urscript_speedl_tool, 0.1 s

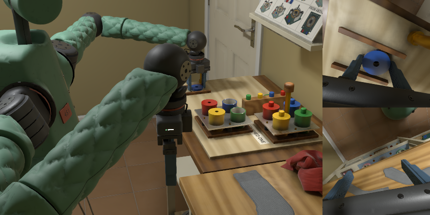R 1 478 757, 0 100 0, -1 0 100, 110. L 132 734 1789, 0 100 0, 92 0 38, 59. Base. Camera 1603, -1 42 91, 100 4 0

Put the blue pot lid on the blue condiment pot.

speedl(in_tool([0.001, 0.005, -0.002, 0.00, 0.00, 0.00]), a=5) # right
rq_move(0) # right
speedl(in_tool([-0.083, -0.001, -0.144, 0.00, -0.05, -0.22]), a=5) # left
rq_move(139) # left
set_base([0.000, 0.000, 0.00])
